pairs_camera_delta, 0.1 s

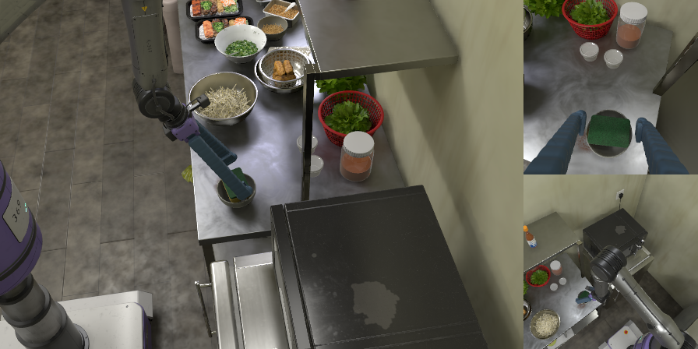R -75 0 1659, 42 45 78, 35 72 -60, 108. Camera 1402, -4 -63 -78

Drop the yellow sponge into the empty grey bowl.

position x=+0 y=+0 z=+1 grip=-40
